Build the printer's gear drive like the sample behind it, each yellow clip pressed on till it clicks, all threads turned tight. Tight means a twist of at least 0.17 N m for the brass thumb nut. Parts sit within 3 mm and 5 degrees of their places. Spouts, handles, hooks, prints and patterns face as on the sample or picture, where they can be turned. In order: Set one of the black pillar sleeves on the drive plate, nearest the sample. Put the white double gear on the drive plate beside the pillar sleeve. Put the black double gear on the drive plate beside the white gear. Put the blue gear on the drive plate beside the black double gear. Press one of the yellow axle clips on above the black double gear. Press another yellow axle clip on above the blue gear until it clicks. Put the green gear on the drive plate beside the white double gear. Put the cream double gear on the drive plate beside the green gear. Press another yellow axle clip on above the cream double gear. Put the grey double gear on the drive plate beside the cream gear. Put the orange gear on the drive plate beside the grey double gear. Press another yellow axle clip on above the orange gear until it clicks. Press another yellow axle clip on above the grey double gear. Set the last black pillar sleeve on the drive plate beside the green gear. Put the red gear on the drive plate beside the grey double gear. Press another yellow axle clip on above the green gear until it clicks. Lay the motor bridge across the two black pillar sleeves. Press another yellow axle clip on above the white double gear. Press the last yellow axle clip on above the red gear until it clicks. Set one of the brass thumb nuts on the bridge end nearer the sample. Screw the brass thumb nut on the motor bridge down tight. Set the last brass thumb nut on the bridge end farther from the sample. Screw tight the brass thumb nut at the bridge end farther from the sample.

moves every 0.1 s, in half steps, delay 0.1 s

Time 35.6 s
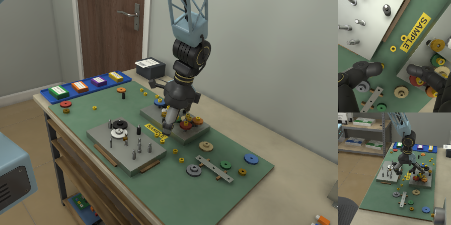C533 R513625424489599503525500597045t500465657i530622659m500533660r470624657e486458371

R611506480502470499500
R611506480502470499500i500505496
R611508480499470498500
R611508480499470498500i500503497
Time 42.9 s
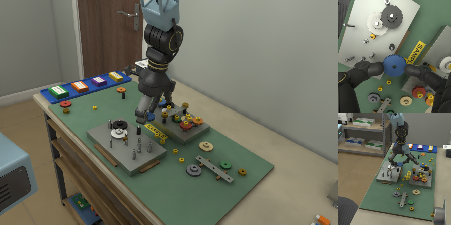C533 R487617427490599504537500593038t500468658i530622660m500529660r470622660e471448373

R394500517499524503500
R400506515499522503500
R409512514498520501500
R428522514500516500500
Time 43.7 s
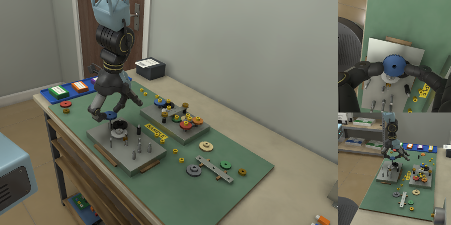C533 R457624432491599506558500581038t500468658i530622660m500529660r470622660e452447386

R502508499
hold
R500500500
hold
hold
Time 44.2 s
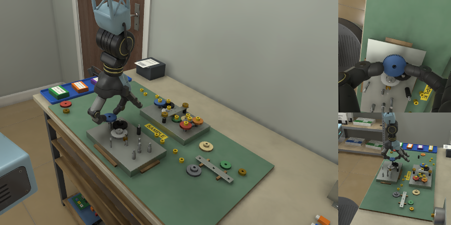C533 R457626432490599507558500581038t500468658i530622660m500529660r470622660e454449387

R501502502
R501504502
R502506503499500498500
R501508502
R500510500
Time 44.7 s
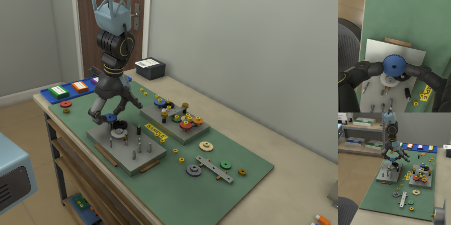C533 R457626432490599506558500581038t500468658i530622660m500529660r470622660e454450388

R500512500
R500512500
R500512500
R500512500
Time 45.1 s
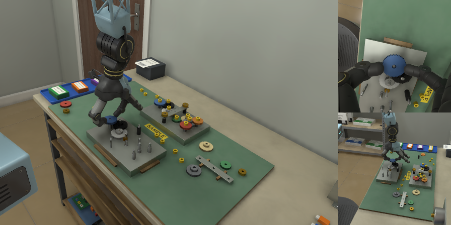C533 R457629432491599506558500581037t500468658i530622660m500528660r470622660e454451390

R500512500
R500508500
R500504500
hold
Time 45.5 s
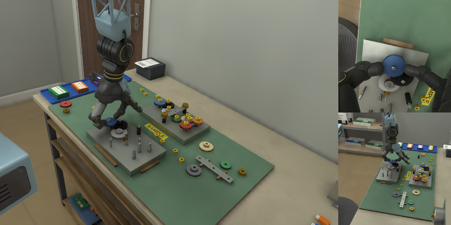C533 R457631432491599506558500581037t500468658i530622660m500528660r470622660e455453391

hold
Rt500503499i500501499m500496499
R500498500t500501500i500501500m500499500r500501500
R500488500t500499500m500501500r500501500
R496476505500502500500
R483472525500510500500t500498500m500502500
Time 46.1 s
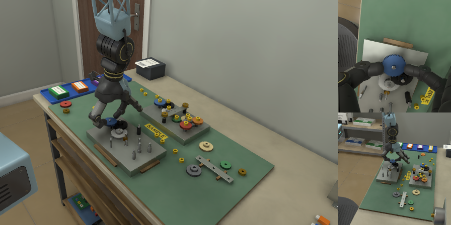C533 R457629432491599506558500581037t500468658i530621660m500528660r470622659e454452390

R468478550500520500500t500497500i500502499m500504500
R455494573500528500500i500502498r500501499
R449508586500534500500i500503497r500502498
R444518589500536500500t500500499
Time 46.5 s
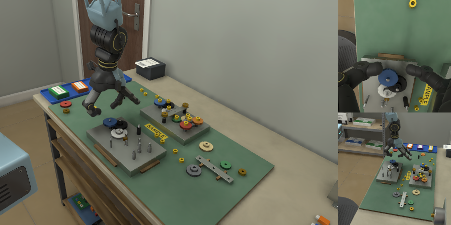C533 R450626444492599508570500571043t500465658i530622659m500532660r470622660e446451393

R444522589500536500500r500503497
R448524585502534499500r500504496
R452526577502530499500
R460530562502524499500
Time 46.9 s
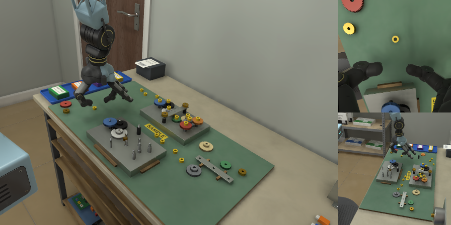C533 R439631462494599509586500551044t500465658i530624657m500532660r470622660e430458405

R471530548502518499500r500505496
R486528526503510501500
R494524509r500502498
R501516502
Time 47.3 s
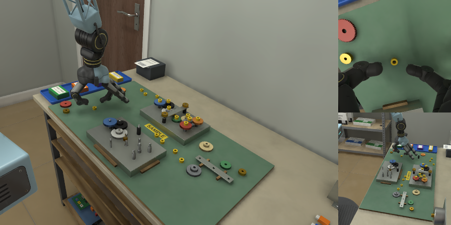C533 R434637471495599510591500541044t500465658i530624657m500532660r470625657e422465412

R500508500500500500500
hold
hold
hold
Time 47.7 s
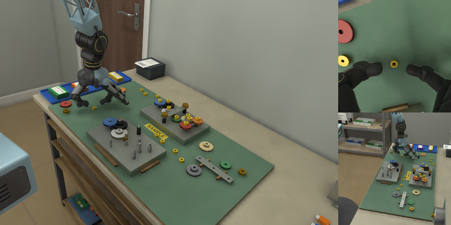C533 R434639471495599510591500541044t500465658i530624657m500532660r470625657e422467413

hold
R502502499t500503500m500498500
R502504499t500506500m500495500
R502506499t500510500m500492500
R499508498t500511500m500490500
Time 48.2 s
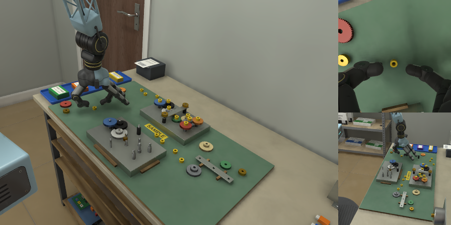C533 R435639471495599510591500541040t500468658i530624657m500530660r470625657e423467413

R499510498t500500499m500497499
R502510499t500506497i500495504m500488494r500495504
R503512501t500498500i500501500m500498500r500500499
R500512500t500502501m500497502r500501499
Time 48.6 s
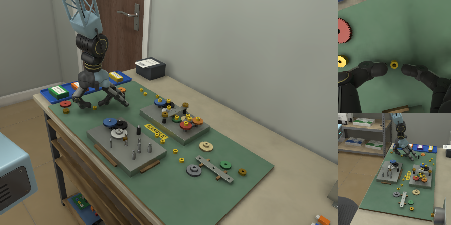C533 R434641470495599510591500541026t500474657i530624657m500523659r470624657e423469414

Rt500502501m500501503
R500502500t500501500m500499500
Rt500509496i500496504m500486493r500496504
Rt500501500i500501500m500500501r500500501
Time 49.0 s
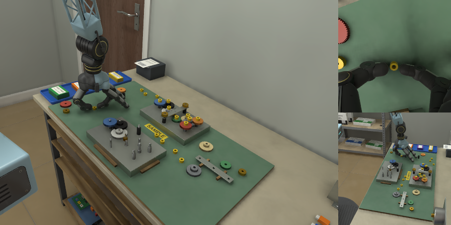C533 R434643470495599510591500541019t500477658i530625657m500519660r470625657e424470415

Rt500501500i500499500m500501501
Rt500502500i500498501m500499500r500499501
Rt500505499i500495504m500493497r500494505
Rt500501501i500505496m500500501r500501499
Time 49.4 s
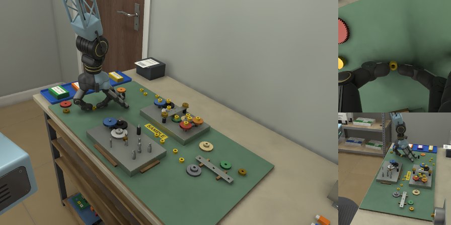C533 R434643470495599510591500541013t500479657i530620661m500515659r470623658e424470415

Rr500503497
R500498500t500501500i500507494m500499500r500502498
Rt500504498i500499500m500494497r500496504
R500496500t500506497i500494505m500491496r500492506
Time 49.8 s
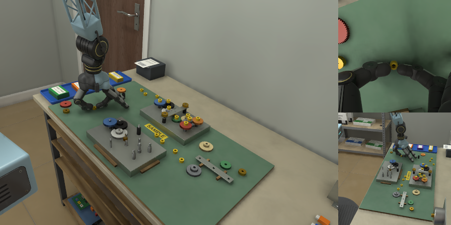C533 R434643470495599510591500541010t500481657i530622660m500514659r470623658e424470415

R500496500t500501500i500504496m500501501r500502498
R502486499t500503499i500506495m500498499r500503498
R504476495500502500500t500505498i500503498m500494497r500497503
R514460481500508500500t500505498i500496503m500492496r500492506
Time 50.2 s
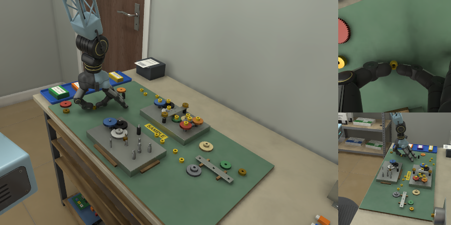C533 R435641471495599510591500541008t500482657i530619662m500513659r470622660e423469414

R526450466500514500500i500492506
R543446448500522500500t500506498i500492506m500491496r500492506
R555448435500530500500t500506497i500492505r500492505
R563452425500534500500t500507497i500492505m500491496r500492505
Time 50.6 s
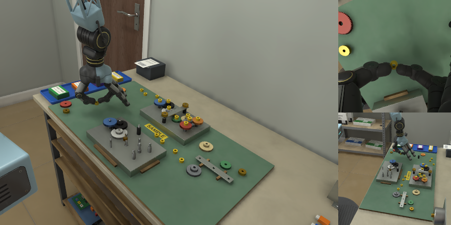C533 R440632464497599511595500532008t500482658i530613666m500513659r470613666e424460407

R565456424498534501500i500493505r500493504
R564460422498536501500i500492505r500493504
R565464424498536501500i500496502r500493504
R565470424499534498500i500501499m500490495
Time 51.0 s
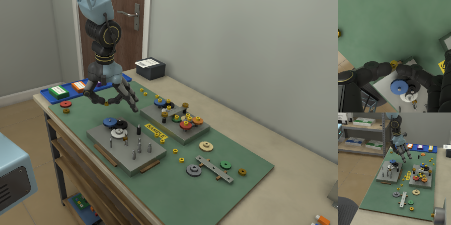C533 R453623449499599512600500507008t500483658i530604672m500513660r470604672e430449397

R559482430499532498500i500500499r500496502
R544506447497524499500i500497501
R531526463498516501500
R515534483i500494503r500498500
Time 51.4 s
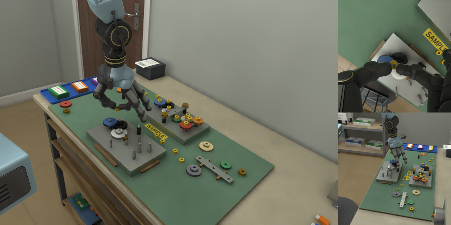C533 R464619434502599511599500485007t500483659i530601673m500513660r470598675e435444389

R506528494
R500516500i500495502r500498501
R500508500
hold
